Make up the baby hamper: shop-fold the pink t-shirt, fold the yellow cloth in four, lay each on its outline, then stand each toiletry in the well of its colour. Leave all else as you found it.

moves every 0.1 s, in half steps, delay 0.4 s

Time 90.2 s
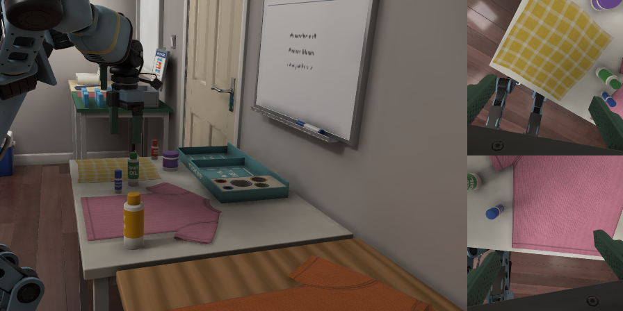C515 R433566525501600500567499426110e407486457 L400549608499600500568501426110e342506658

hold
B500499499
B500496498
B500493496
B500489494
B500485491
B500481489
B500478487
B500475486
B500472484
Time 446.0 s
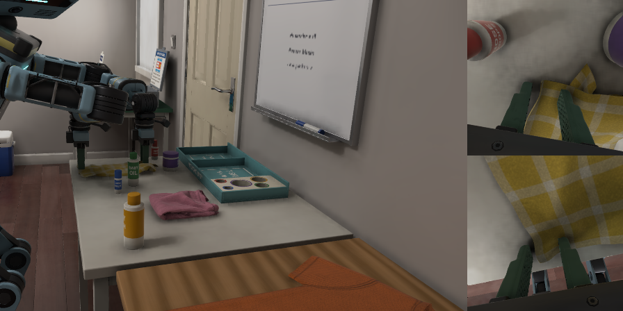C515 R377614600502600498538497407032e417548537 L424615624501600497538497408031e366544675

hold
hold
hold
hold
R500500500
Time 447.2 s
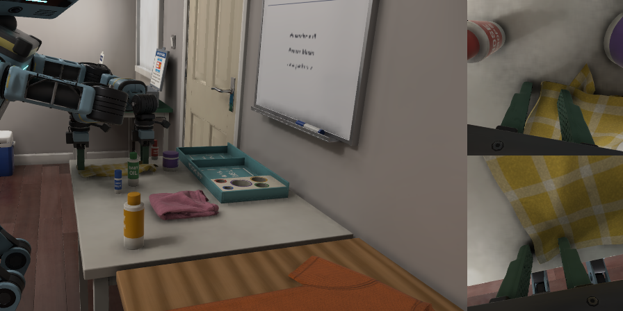C515 R377614600501600498538498408032e417548537 L424615624501600497538497408031e366545675

R497504499
hold
hold
hold
R500504500
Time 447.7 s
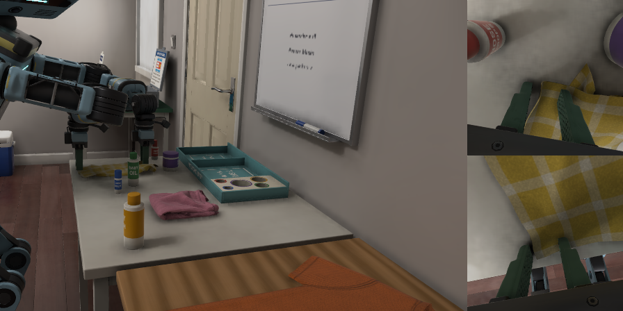C515 R375614599500600498539498408032e417548537 L424615624501600497538497408031e366545675

R500506500
hold
R500506500500500500496 L500508500503500501497
R501506497 L499506498
R501506496501500502495 L499508498503498501496
R502506495 L501508496
R502506495501500502497 L501508496501500502496
R502506495 L502508495
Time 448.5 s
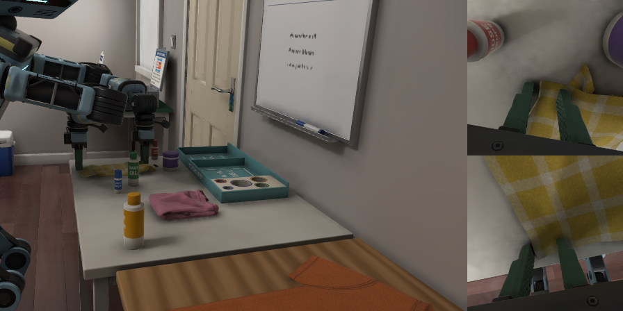C515 R375614599501600498539498408028e417548537 L424615623501600497538497408028e366545675

R502506495498500501496 L501506496500500500497
R502506495 L501506496
R502506495500500500497 L501508496501500502496
R504506492 L502508495
R502506495501502502497 L502508495500500500497
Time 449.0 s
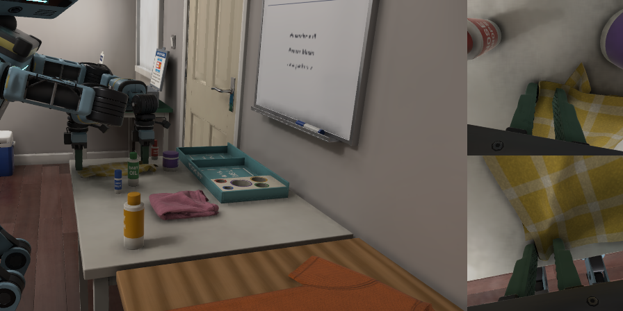C515 R376614598501600498539498408020e417549536 L424615623501600498539497408020e367545674

R502506495 L502506495
R502506495498500501495 L501506496503500501495
R504506492498500501495 L501508496503500501495
L501508497
hold
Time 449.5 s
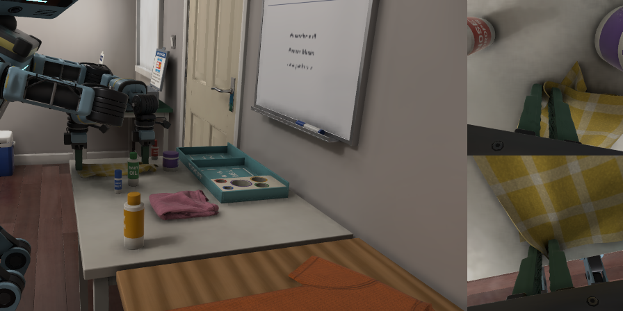C515 R376614597501600498538498408010e418548535 L425615621501600497539497408010e367545673

L499506498
hold
L499508498
hold
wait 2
R501500497500500500500 L501502497
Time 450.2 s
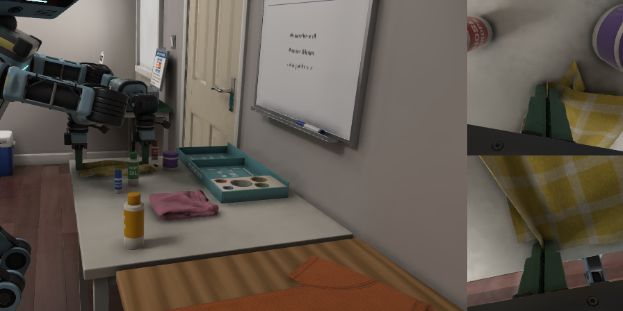C515 R376614596501600498538498408002e418548534 L425615621501600498539498408002e368545672

R502494495501500502500 L501494496501502502500
R504482494503500501500 L502482493
R504472494 L504472492503502501500
R504470492 L504470492
R503472490503500501500 L503470490
R506472487 L506472487
R509472482 L509472482
R511474477 L511474477501500502500
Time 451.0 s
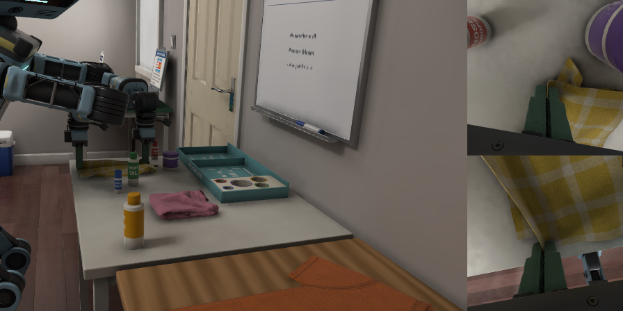C515 R377611595500600499538499408002e419547532 L426612619500600499538499407002e369543671

R512474473 L514472472
R515472469 L516472467
R516472467 L517472464
R516476467e508476463 L515474465
R515476469 L516476467
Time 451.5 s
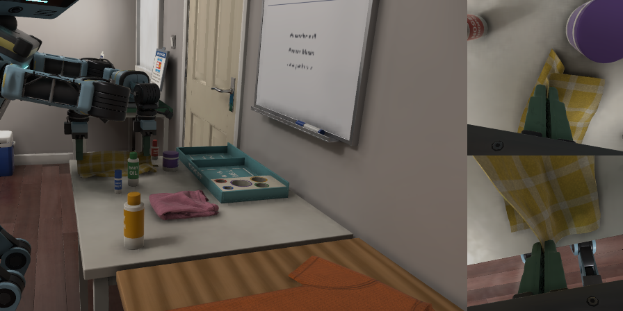C515 R379603591500600500538500408002e421543527 L427604615500600500538500407002e371539668

R514478472 L515478471
R510482475 L512482475
R509488482 L508488480
R507494489 L506492487
R502498495
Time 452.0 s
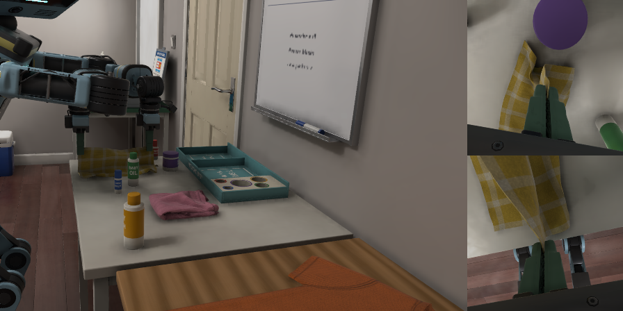C515 R383596583500600500538501408002e423537517 L432597606499600500538500407002e376536660

hold
R500500500
hold
hold
R499490503 L498492501
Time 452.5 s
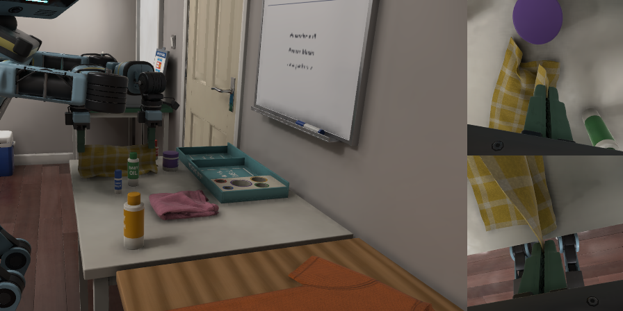C515 R385593578500600500538500408002e424535512 L434594602499600500538500407002e378534655

R496478508 L498480505
R494464515 L495462510
R492452520 L492450513
R488442521 L491442516
R486438522497500499500 L489440518
R487440524 L489442518499500498500
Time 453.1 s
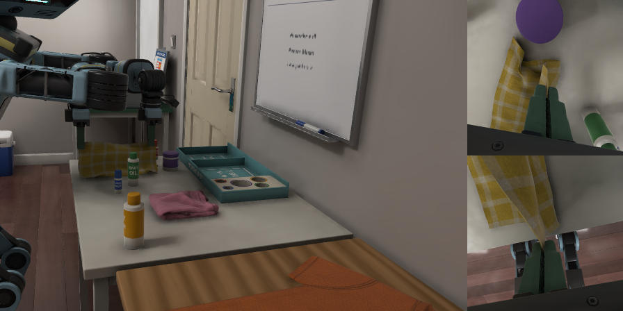C515 R384590579500600500538500408002e424534513 L434591603499600500538500407002e378533656

R490446525 L489446518
R489454523 L489452518
R489458523 L489458518
R488460525 L489460523
R486460526 L488458525
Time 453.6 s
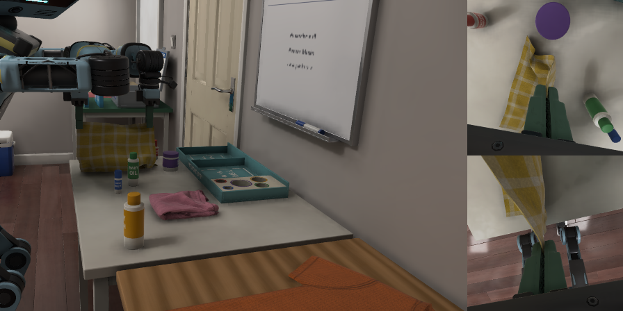C515 R381574585500600499538499408002e423526520 L431576607500600499538499407002e376526661

R486460526e489470529 L486460528
R486460526e488470527 L486462526
R486462526e490474525 L486464526
R488466525e488476527 L488466525
R490472520 L489472523
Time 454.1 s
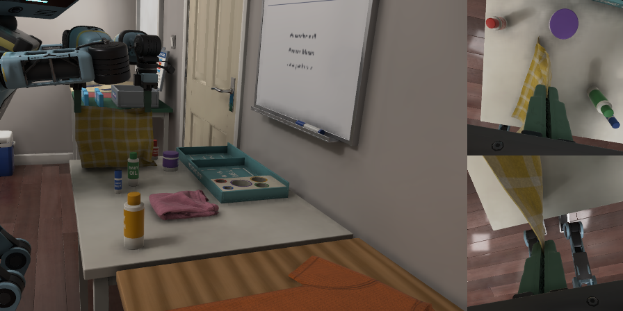C515 R378564591500600499538499408002e421519528 L429565613501600499538499407002e373520666

R491478518 L491476518
R494486513 L492486513
R496490508 L494490508
R499494503 L499494504
hold
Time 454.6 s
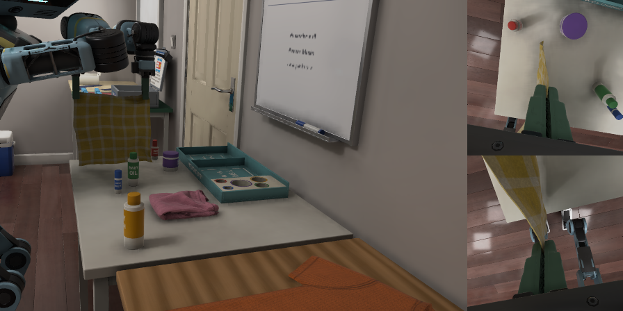C515 R375554598500600499538499407002e418512535 L425555620501600499538499407002e369515671

R500500500
hold
hold
hold
hold
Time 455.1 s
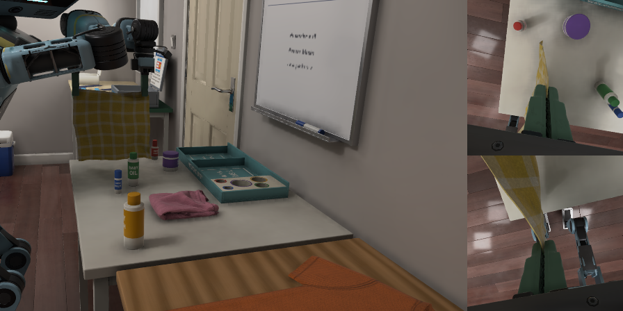C515 R374552600500600499538499407002e417510537 L424553622500600499538499407002e368515673

hold
hold
hold
hold
hold
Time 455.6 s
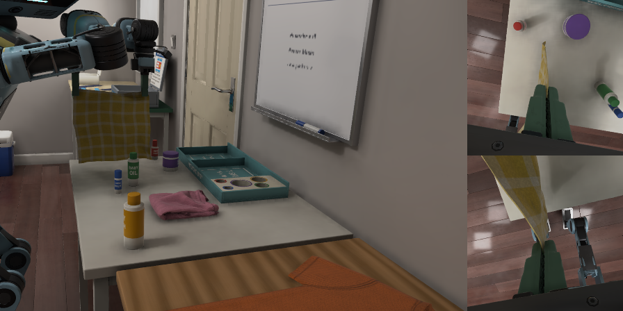C515 R374552600500600499538499407002e417510537 L424553622500600499538499407002e368514673

hold
hold
hold
hold
hold
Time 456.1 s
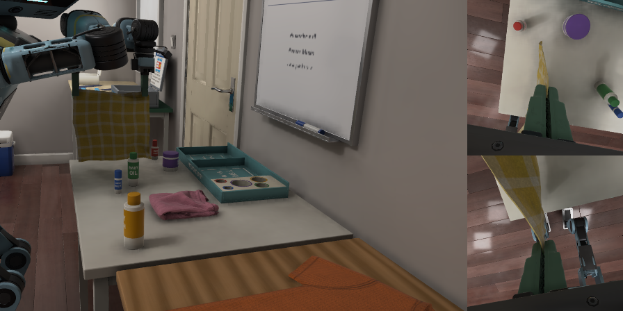C515 R374552600500600499538499407002e417510537 L424553622500600499538499407002e368514673

hold
hold
hold
hold
hold
hold
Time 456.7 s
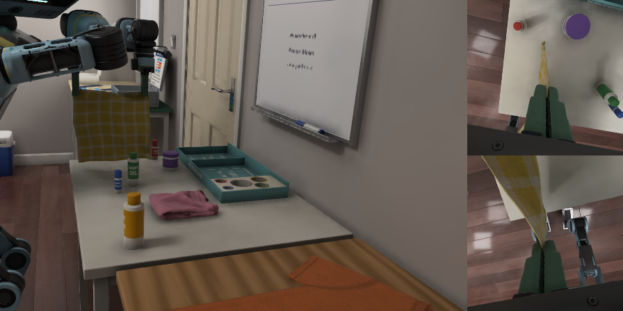C515 R374552600500600499538499407002e417510537 L424553622500600499538499407002e368515673

R498500505503500501500 L497500503503500501500
R496500512505500502500 L495500510505500502500
R491500518505500502500 L491500518507500502500e493488509
R490500525505500502500 L490500525e484478514
R485500531505500502500 L485500531505500502500e479478520
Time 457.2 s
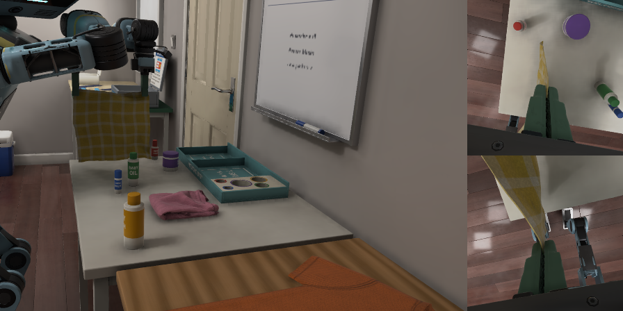C515 R374552600500600499538499407002e417510537 L424553622500600499538499407002e368515673

R485500535505500502500 L483500536505500502500e480486522
R483500538507500502500 L483502538505500502500
R484500539 L483500538505500502500
R483500538505500502500 L483500538505500502500
R483500536507500502500 L483500536505500502500e477486521
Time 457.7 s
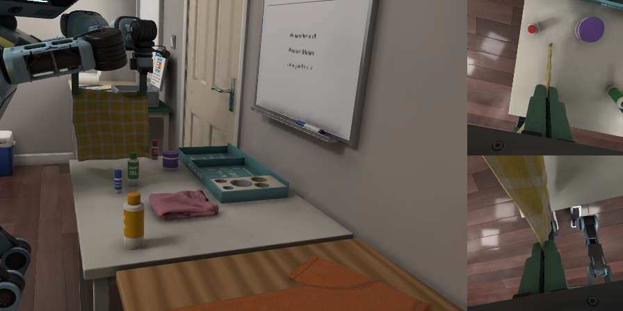C515 R371552605498600504538504408002e416511541 L422553627499600504538504408002e365511675

R486502532507500502500 L486500532507500502500e478478516
R488502527505500502500 L488500527507500502500e484480510
R492500520505500502500 L489502518505500502500
R494502513505500502500 L494502513505498502500
R498504505 L499504504
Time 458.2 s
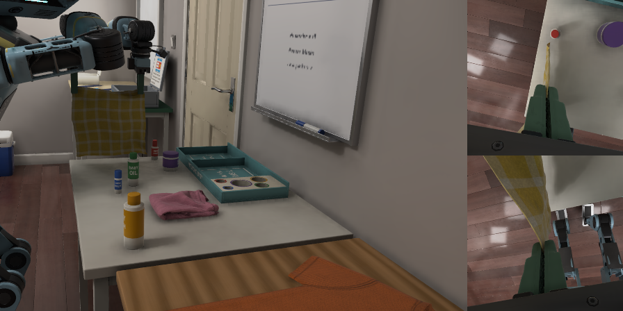C515 R367552616496599510538510408002e413512548 L417553638496599509538510408002e360509681

R501508497 L501506497
R504512492 L504512492
R504516488 L505516490
R506518485 L506520487
R507520485 L507520483
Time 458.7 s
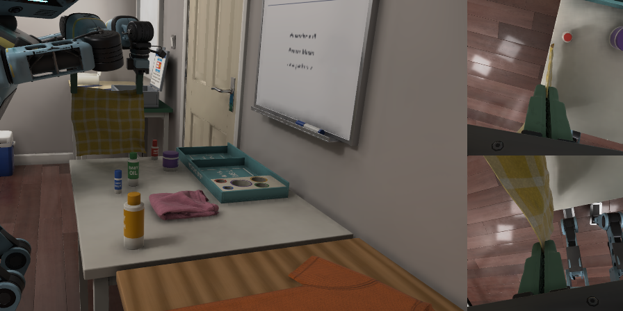C515 R365553620495599513538514408002e411512550 L415554641495599513538514409002e358507683

R509522478 L510522475
R512526468 L515526469
R517528458 L518528460
R522530452 L519530451
R523532450 L520532449
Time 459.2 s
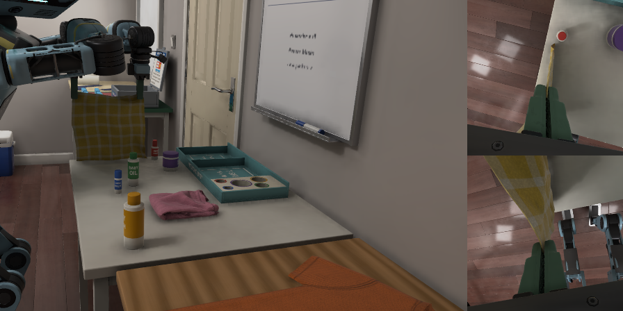C515 R367558616495599513538514408002e413515548 L417559638495599513538514409002e360509681

R521532450e521514446 L521532450
R518530454 L520530455
R517528458 L517528458
R517528462 L516528461
R517530462 L517530462
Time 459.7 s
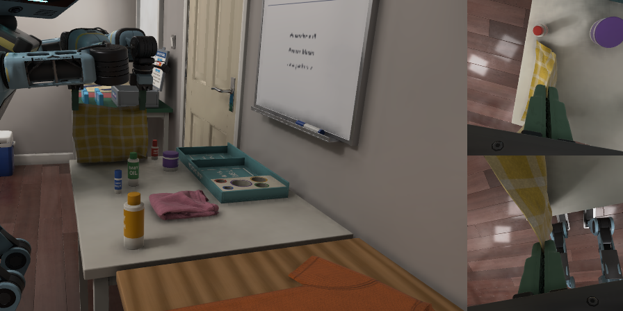C515 R371565606495599513538514408002e419521537 L421566627495599514538515409002e367512673

R515530463 L517530462
R515528463 L515530463
R515528463 L515528465
R515528463 L515528465
R517528462 L517530462
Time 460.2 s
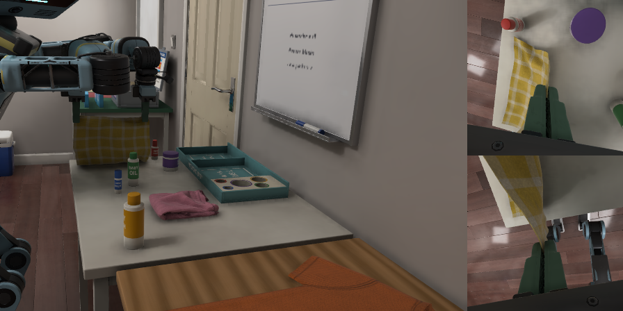C515 R376573595494599513538514408002e423525524 L426574616495599514538514409002e374517663

R516530461 L518530460
R517532458 L519530457
R518534455 L518532455
R519532457 L519534457
R519530457e494510445 L520532459
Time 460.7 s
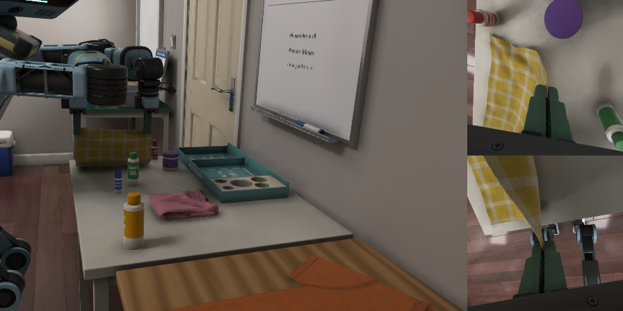C515 R380580585494599513538514409002e424531512 L430582606495599514538514409002e378522654

R517528462 L517528464
R515524469 L514522468
R509516478 L511516477
R506510485 L507512485
L504506494
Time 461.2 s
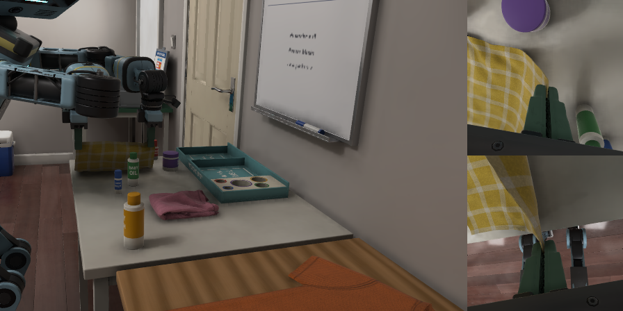C515 R385590572494599513538514409002e423536498 L435591594495599514538515409002e382527640

R502502499
hold
hold
hold
hold
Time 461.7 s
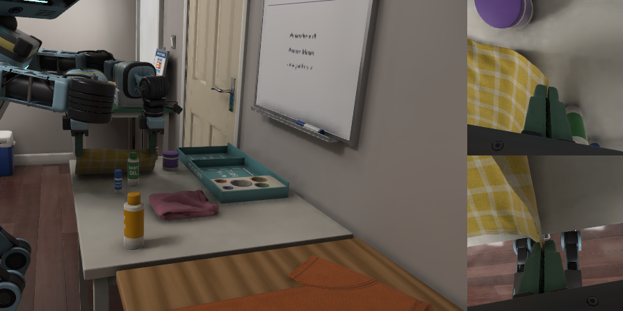C515 R387593568494599513538514409002e422537490 L437594589495599514538514409002e382530633

R499498503497500497500 L499498503496500499500
R496498508494500496500 L496496508493500498500
R493496517492500496500 L493494517490500497500
R491494522490500497500 L491494524490500497500
R488494527492500496500 L489492529490502497500
R487494530492500496500 L488492532490502497500
R487494530492500496500 L488494532490500497500
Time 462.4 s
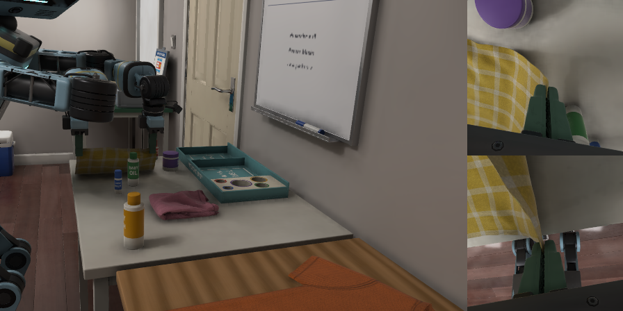C515 R387593568496599511538511408002e422537493 L437594590496599511538512408002e382530635

R490496531490500495500 L488496532490500497500
R488500532490500495500 L488500532490500497500
R486504532490500497500 L488504532490500497500
R487506534490500495500 L487506534490500495500
R487506534490500495500 L485508537488500496500
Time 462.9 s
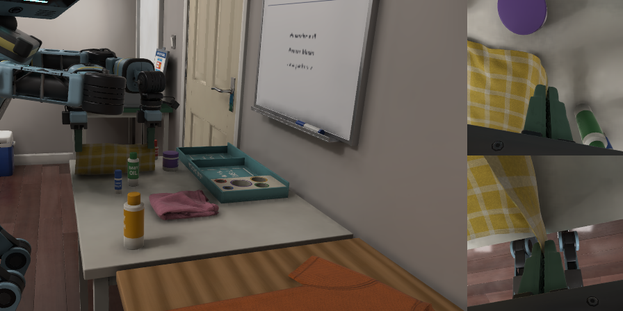C515 R384591575499600503538503408002e424535508 L434592597499600502538502407002e380529650

R487508534490500495500 L487508536488500496500
R488508532490500495500e486492558 L488508532490500495500
R491506522490500495500 L491506522490500495500
R494502515490500497500 L494504513490500497500
R496502506493500498500 L498502505
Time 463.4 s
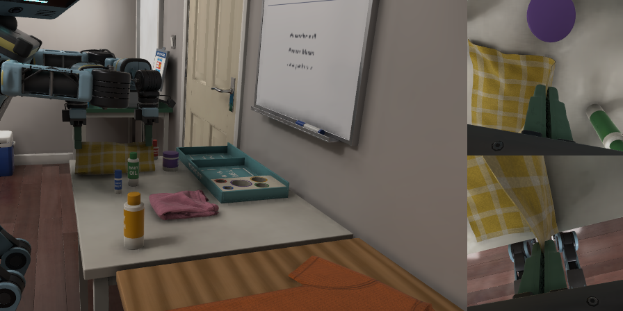C515 R380592584504600493538492408002e423534525 L431593606503600492537492408002e374531665

L501500502497500499500
hold
hold
hold
hold
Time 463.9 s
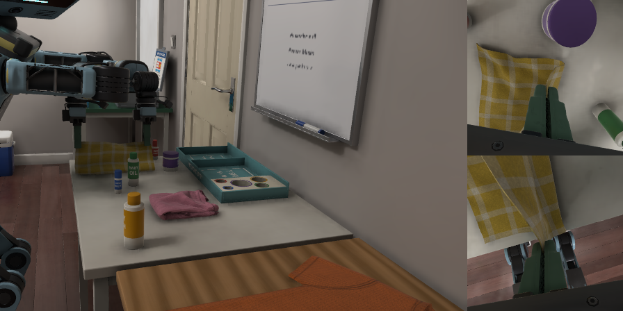C515 R378594590507599484537483409002e420533536 L429595612506599484537483409002e369534673

hold
hold
R499504504497500499500 L499504503497500499500
R499508509495500498500 L498508507495500498500
R494514515493500498500 L494514515493500498500
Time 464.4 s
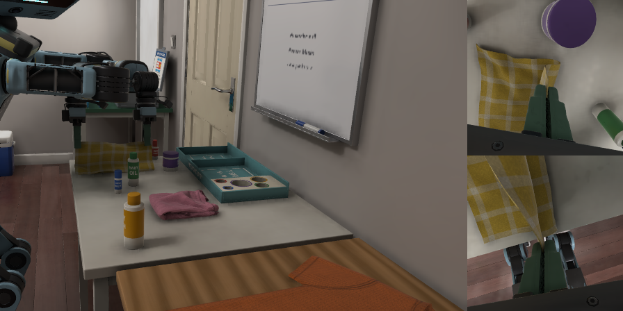C515 R378594590507599484537483409002e419533536 L429595612506598484537483409002e369534674

R493520522493500498500 L492520520493500498500
R491524524493500498500 L491524524493500498500
R492526526495500498500 L491526524494500496500
R491524524495500498500 L493524523494498496500
R492522520495500498500 L493524522495498498500
R493522517495500498500 L493522517496500499500
